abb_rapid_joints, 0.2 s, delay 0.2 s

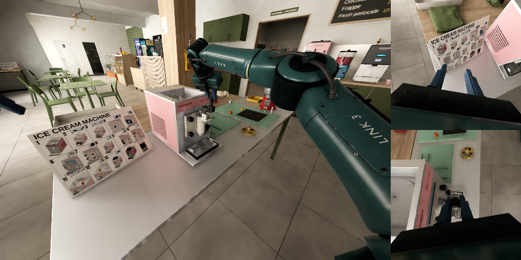R joints 117 9 -113 42 -93 88 72, 680 -213 367, 41 -40 -82, -70 -72 0, 20. L joints 147 68 -120 100 -86 76 30, 510 380 413, 64 0 -77, 0 -100 0, 43. Torso joints 378. Base. Camera 117 -19 531, 85 -18 -50, -20 -98 0
T_ROB_R: MoveAbsJ [116.6,9.3,-112.5,42.2,-93.1,87.8,72.0], vmax, fine, tool0;
T_ROB_R: g_MoveTo 19.7;
T_ROB_L: MoveAbsJ [147.3,67.8,-119.5,100.3,-85.8,75.9,29.9], vmax, fine, tool0;
T_ROB_L: g_MoveTo 42.9;
Set_torso [378.3];
Set_base [0.0,0.0,0.0];

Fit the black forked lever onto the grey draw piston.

T_ROB_R: MoveAbsJ [117.8,9.0,-112.0,46.9,-92.8,89.5,76.5], vmax, fine, tool0;
T_ROB_R: g_MoveTo 0.1;
T_ROB_L: MoveAbsJ [147.3,67.8,-119.6,100.2,-85.8,75.8,29.9], vmax, fine, tool0;
Set_base [12.8,-22.6,0.0];
